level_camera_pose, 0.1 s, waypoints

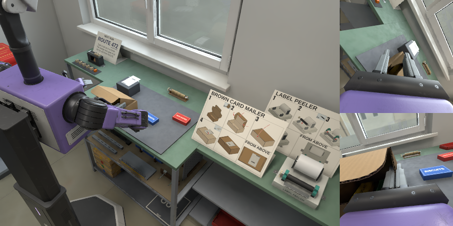R -266 922 1163, 65 -3 76, 76 3 -65, 7. L -489 849 1266, 31 47 83, 84 -54 -1, 38. Base. Camera 1830, 1 65 76, 100 -1 0
R433731541565497576576503435007 L378712567531547583584446499038 B500500500

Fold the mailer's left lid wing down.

R434731541565497576576503435000 L395703555525579556572446543038
